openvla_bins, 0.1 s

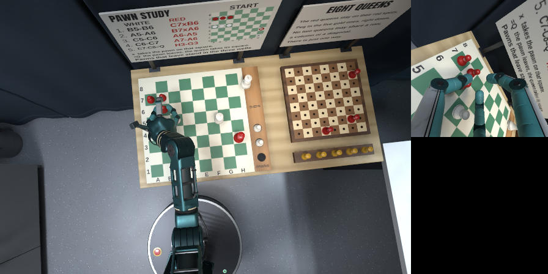R -153 -108 965, -11 -75 66, 82 -44 -37, 32, tips 0 -24 152, 21 12 153, -21 12 152. Base. Camera 1015, 0 -12 -99

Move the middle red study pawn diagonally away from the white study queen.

128 125 130 128 128 127 55 128 128 128 128 128 128 128 128 128 128 128 128
